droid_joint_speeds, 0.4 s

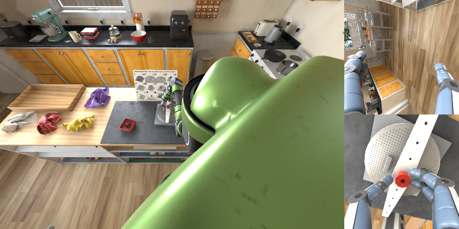R joints 47 21 81 41 -110 85, 469 -536 143, 0 0 -100, -50 -87 0, 32, tips 0 -25 145, 12 24 147, -12 24 147. L joints 30 -18 140 0 -107 0, 408 407 267, 71 41 -57, -49 -28 -82, 126, tips 0 75 145, 12 -74 147, -12 -74 147. Torso joints 768. Base. Head -54 56. Camera 75 -59 922, 33 -45 -83, -81 -59 0

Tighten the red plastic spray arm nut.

[0.00, -0.01, 0.01, 0.00, 0.01, 0.02, 0.81, 0.000, 0.010, 0.000, 0.000, -0.012, 0.000, 0.000, -0.011, 0.000, 0.00, 0.00, 0.00, 0.00, 0.00, 0.00, 0.00, 0.000, 0.000, 0.000, 0.000, 0.000, 0.000, 0.000, 0.000, 0.000, 0.000, 0.000, 0.000, 0.000, 0.00, 0.00]
